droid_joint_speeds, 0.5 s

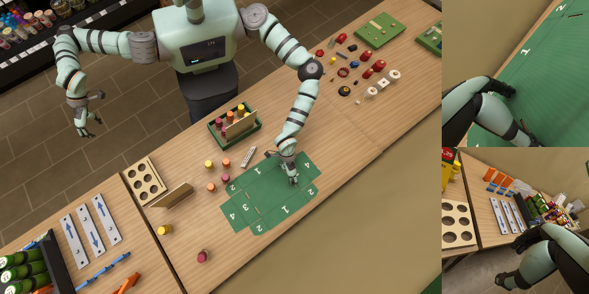R joints 121 142 -99 134 -132 93 -156, 316 -502 265, 1 1 -100, 82 -58 0, 45, tips 13 10 105, 18 68 106, 3 68 105. L joints 82 48 -90 73 65 -56 93, 663 220 12, 3 0 -100, -98 -20 -3, 81, tips 15 12 103, 18 -89 104, 4 -91 104. Torso joints 219. Base. Camera 770 -66 956, -33 3 -95, 26 96 -6

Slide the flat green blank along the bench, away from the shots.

[0.00, 0.00, -0.01, 0.00, 0.00, 0.00, 0.01, 0.44, 0.000, 0.000, 0.000, 0.000, 0.000, 0.000, 0.000, 0.000, 0.000, -0.09, 0.40, -0.05, 0.29, -0.10, 0.19, -0.06, 0.00, -0.003, 0.000, -0.001, 0.000, 0.000, 0.000, -0.002, 0.003, 0.002, 0.002, 0.000, 0.000, 0.000]
